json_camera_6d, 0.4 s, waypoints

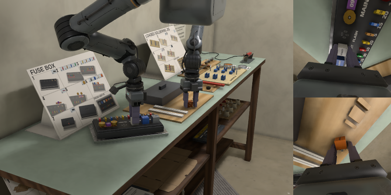R 207 32 1820, -2 95 32, 97 -6 23, 36. L -49 85 1532, -1 95 32, -28 -31 91, 29. Base. Camera 649, 1 -95 -33
{"right": {"position": [0.207, 0.032, 1.820], "rotation": [-0.234, -0.315, 0.920, 0.972, -0.061, 0.227], "gripper": 0.036}, "left": {"position": [-0.049, 0.085, 1.532], "rotation": [-0.959, 0.084, -0.269, -0.282, -0.313, 0.907], "gripper": 0.029}, "base": [0.000, 0.000, 0.000]}

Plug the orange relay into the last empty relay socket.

{"right": {"position": [0.207, 0.031, 1.818], "rotation": [-0.234, -0.315, 0.920, 0.972, -0.060, 0.227], "gripper": 0.023}, "left": {"position": [-0.049, 0.082, 1.531], "rotation": [-0.959, 0.084, -0.270, -0.283, -0.316, 0.906], "gripper": 0.042}, "base": [0.000, 0.000, 0.000]}
